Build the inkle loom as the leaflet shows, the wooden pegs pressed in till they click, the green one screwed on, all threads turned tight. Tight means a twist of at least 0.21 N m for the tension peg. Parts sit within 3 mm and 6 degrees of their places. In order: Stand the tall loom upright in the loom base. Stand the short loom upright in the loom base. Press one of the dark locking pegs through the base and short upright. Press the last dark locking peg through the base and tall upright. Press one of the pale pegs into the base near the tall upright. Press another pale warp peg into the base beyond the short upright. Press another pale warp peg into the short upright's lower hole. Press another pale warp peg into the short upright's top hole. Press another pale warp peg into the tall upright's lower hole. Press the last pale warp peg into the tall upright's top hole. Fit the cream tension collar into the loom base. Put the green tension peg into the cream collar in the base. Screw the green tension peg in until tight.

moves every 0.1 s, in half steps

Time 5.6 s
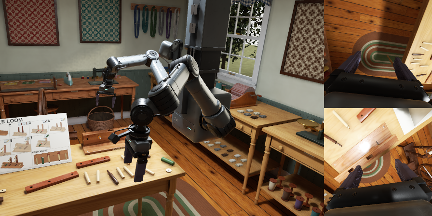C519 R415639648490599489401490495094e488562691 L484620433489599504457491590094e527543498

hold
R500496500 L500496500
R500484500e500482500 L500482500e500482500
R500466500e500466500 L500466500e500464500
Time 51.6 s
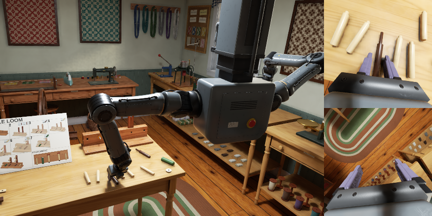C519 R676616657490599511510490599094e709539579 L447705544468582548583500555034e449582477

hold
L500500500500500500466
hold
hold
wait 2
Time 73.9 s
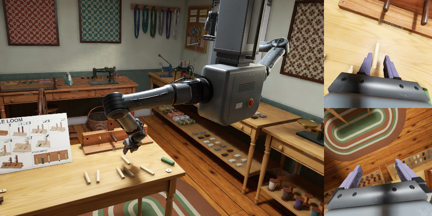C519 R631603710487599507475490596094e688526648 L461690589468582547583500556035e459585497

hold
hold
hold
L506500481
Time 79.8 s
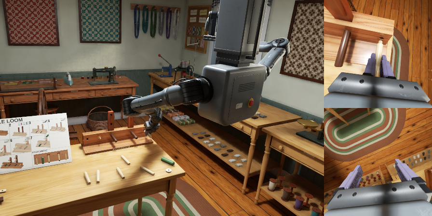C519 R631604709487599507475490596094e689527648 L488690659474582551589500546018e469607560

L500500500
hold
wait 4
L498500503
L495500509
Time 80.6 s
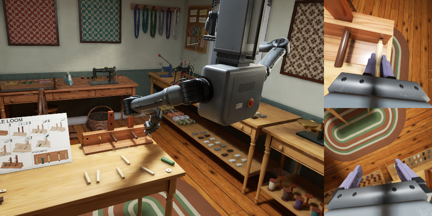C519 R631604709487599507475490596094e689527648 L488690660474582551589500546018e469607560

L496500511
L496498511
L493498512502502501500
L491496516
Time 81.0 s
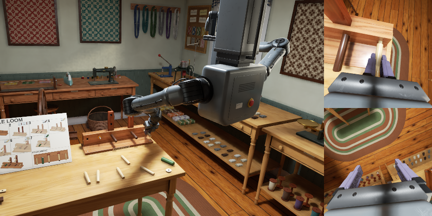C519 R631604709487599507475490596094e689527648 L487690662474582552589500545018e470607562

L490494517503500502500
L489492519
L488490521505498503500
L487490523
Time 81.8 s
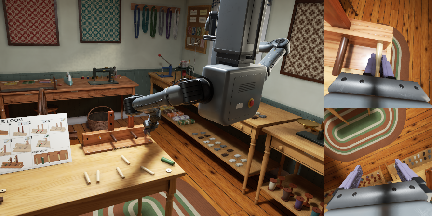C519 R631604709487599507475490596094e689527648 L486690664473582551589501545018e471607564

L500500500501500498500
L502502497
L502502497500500500500
hold
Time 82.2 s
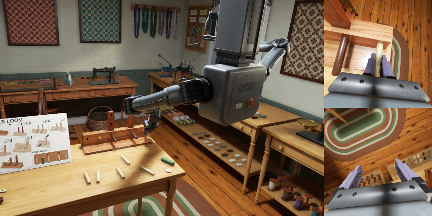C519 R631603710487599507475490596094e689527648 L486690664474582551589500545018e471607563

hold
L501500498498500499517
hold
L501500498500500500500
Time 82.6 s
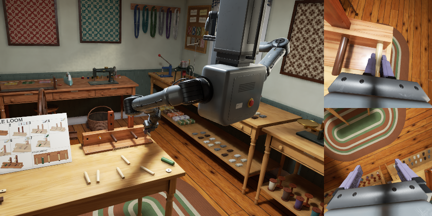C519 R631604709487599507475490596094e689527648 L486690664474582551589500545018e471607563

hold
hold
hold
hold
hold
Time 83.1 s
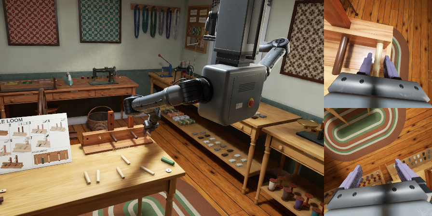C519 R631604709487599507475490596094e689527648 L486690664474582551589500545035e471607563

L501482494
L506462485
L507440467e476472477
L506432448
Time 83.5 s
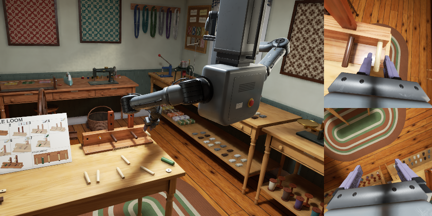C519 R631603709487599507475490596094e689527648 L488680658474582551589500545035e468604560

L492454424
L481488407
L474508398
L472512399
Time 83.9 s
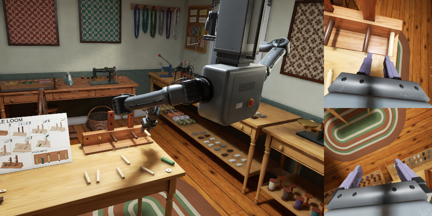C519 R631604709487599507475490596094e689527648 L483678638474582551589500545035e460600543

L472516399
L469516400
L469516400
L472514399
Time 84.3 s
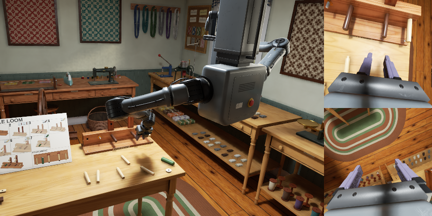C519 R631604709487599507475490596094e689527648 L476681616474582551589500545035e457597520

L472514399
L471514401
L471514401
L471514401
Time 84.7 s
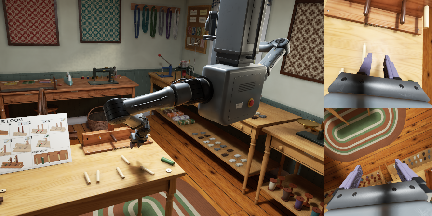C519 R631604709487599507475490596094e689527648 L470684593474582551589500545035e460591496

L471516401
L471516401
L471514401
L471514401
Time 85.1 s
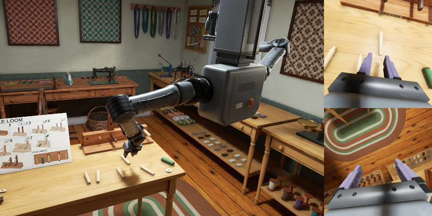C519 R631604709487599507475490596094e689527648 L463687571474582551589500545035e467582479

L471514401
L472514406
L478510428
L485508453
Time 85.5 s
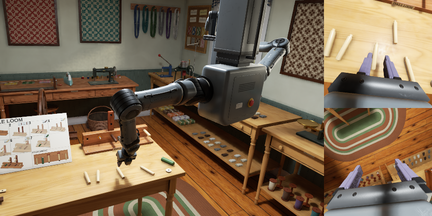C519 R631604709487599507475490596094e689527648 L458689553474582551589500545035e473574469

L494504478
L499502493
hold
hold
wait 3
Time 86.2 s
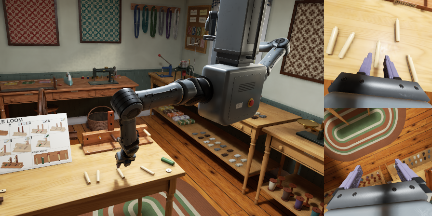C519 R631604709487599507475490596094e689527648 L457690552474582551589500545035e474573469

L497514505500498500500
L493532512
L491554520499496497500
L489564524
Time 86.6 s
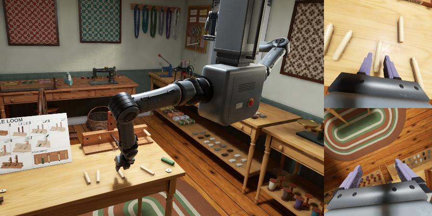C519 R631604709487599507475490596094e689527648 L456699555474582550588499547035e471578473

L490554522500498500500
L492534514
L496516507
hold
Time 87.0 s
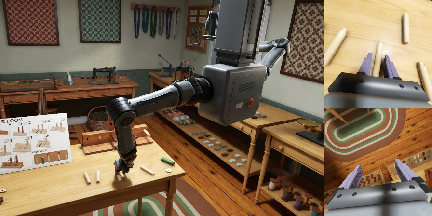C519 R631604709487599507475490596094e689527648 L454705558473582550588500548035e468585479

hold
L500500500500500500466
hold
hold
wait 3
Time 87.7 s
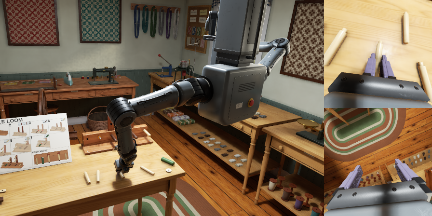C519 R631604709487599507475490596094e689527648 L454705558473582550588499548018e468585479

hold
hold
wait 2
L497480501
L492458507
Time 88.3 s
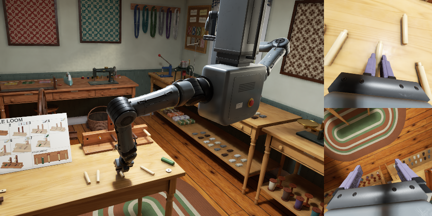C519 R631604709487599507475490596094e689527648 L454702558473582550588500548018e468584478

L469454526
L448462549
L433474563
L426486566500502500500e475512541
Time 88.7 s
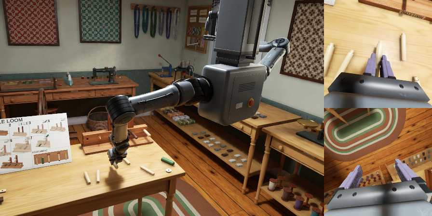C519 R631604709487599507475490596094e689527648 L442695569473582551588499548018e467583479

L425490568e472518553
L422488569
L426492566
L425490568
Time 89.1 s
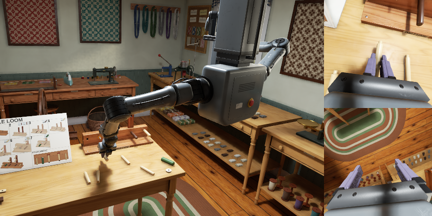C519 R631604709487599507475490596094e689527648 L425693584474582551588499547018e461587491

L425490568
L425490568499502502500
L426492566
L428490567
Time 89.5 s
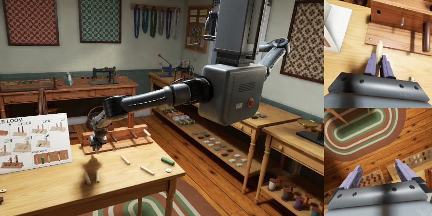C519 R631604709487599507475490596094e689527648 L409691599474582551589500546018e457591506

L433492566
L441494561
L458496550
L475498536
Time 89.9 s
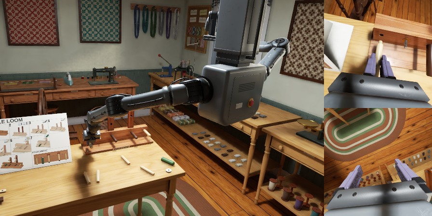C519 R631604709487599507475490596094e689527648 L398690611474582551589500546018e456595523

L489500519
hold
hold
hold
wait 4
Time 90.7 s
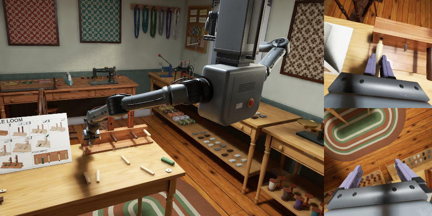C519 R631604709487599507475490596094e689527648 L397690613474582551589500546018e456595526

L498498503
L495498509
L493498512
L493500512
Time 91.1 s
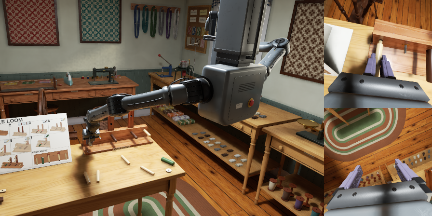C519 R631604709487599507475490596094e689527648 L396690615474582551589500546018e456596528

L493498512502502501500
L492496514
L489492519503500502500
L487492523505498503500
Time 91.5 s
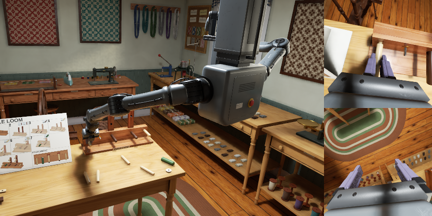C519 R631604709487599507475490596094e689527648 L395690616474582551589500545018e457596531

L487490523
L486488524
L486488524
L489490519
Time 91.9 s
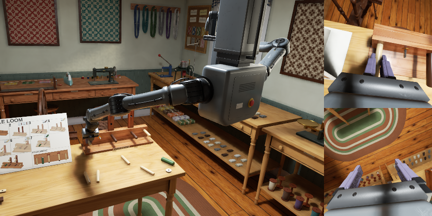C519 R631604709487599507475490596094e689527648 L395690617474582551589500546018e457596533

L494494510505500503500
L498498503502500501500
L500500500500500500500
L501500498
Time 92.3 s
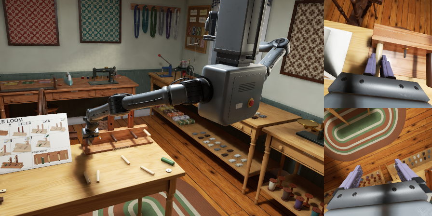C519 R631604709487599507475490596094e689527648 L395690617474582551589500546018e457596532

L502502497500500500500
hold
hold
L501500498500500500517
L500500500
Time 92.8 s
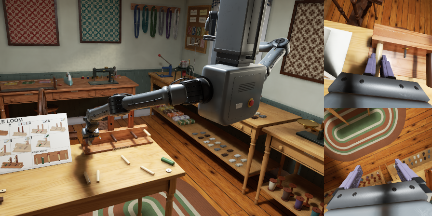C519 R631604709487599507475490596094e689527648 L395690617474582551589500546018e457596532

hold
hold
hold
hold
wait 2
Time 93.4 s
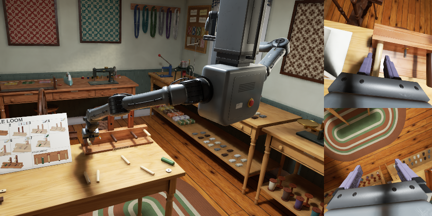C519 R631604709487599507475490596094e689527648 L395690617474582551589500546035e457596532

L504482493
L509460484
L512440466e487454438
L520434447
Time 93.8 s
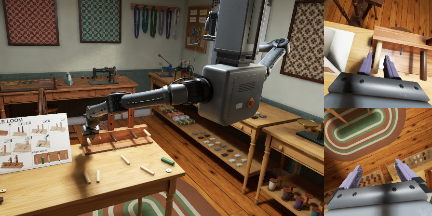C519 R631604709487599507475490596094e689527648 L396682613474582551589500546035e455591524

L523460421
L527492407500498500500
L528514401
L526520400501498498500
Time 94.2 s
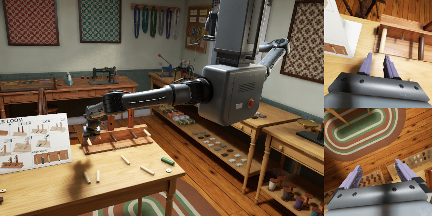C519 R631604709487599507475490596094e689527647 L402678594473582550588500547035e457585503

L527522398
L526522400500498500500
L526522400
L526522400500498500500
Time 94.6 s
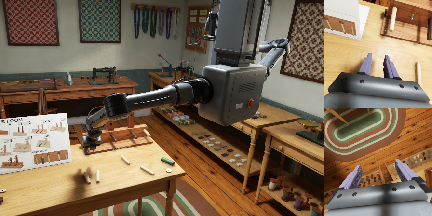C519 R631604709487599507475490596094e689527647 L408683572472582550588500548035e463582486

L526522400
L526520400500498500500
L525520402
L525520406500498500500
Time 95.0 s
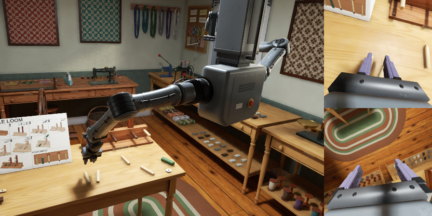C519 R631604709487599507475490596094e689527647 L414687549472582550587500549035e470578474

L521516427
L513512452
L506506478
hold
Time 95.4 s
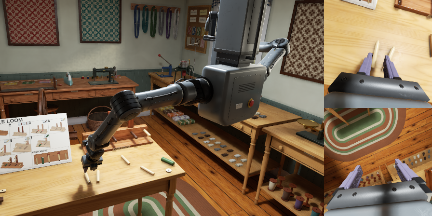C519 R631604709487599507475490596094e689527647 L417690538471582549587500550035e473575470

hold
hold
hold
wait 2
L495516504
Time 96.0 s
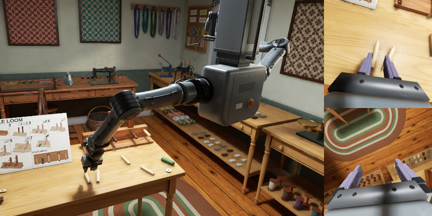C519 R631604709487599507475490596094e689527647 L416690538471582549587500550035e473575470

L489534508501502498500
L483552514501506498500
L480564516500506500500
L483554518
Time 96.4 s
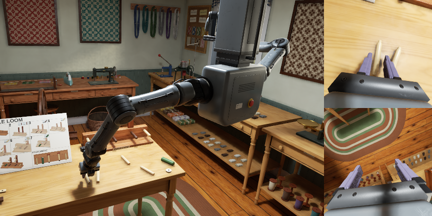C519 R631604709487599507475490596094e689527647 L413702541474582551588499547035e468582478

L489534515
L493514508500500500500
hold
hold
L500500500500500500466
